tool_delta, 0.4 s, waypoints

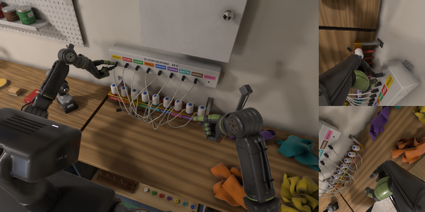R 147 565 475, -73 43 53, 60 78 19, 16, tips 15 25 124, 15 69 125, 6 43 74, -10 40 66, -22 39 59. L -233 628 889, 90 7 43, 9 -100 -2, 2, tips 15 -33 125, 16 -57 127, 7 -44 73, -10 -42 64, -22 -39 58. Base. Camera 875, 1 72 70, 100 -1 0

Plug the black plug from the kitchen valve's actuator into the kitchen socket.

R499500500500500500499t500500500i500500500m500500500r500500500l500500500 L500500500500500500514t500507500i499488498m500500500r500501502l500500501 B500500500
